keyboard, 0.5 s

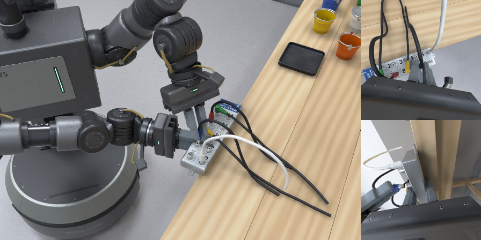R 59 686 509, 97 0 -25, 0 100 0, 22. L 41 622 496, 22 90 -38, -86 0 -51, 11. Camera 1497, 0 76 65, 100 0 0

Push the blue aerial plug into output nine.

R> x21 L> a2 f4 w2 x11
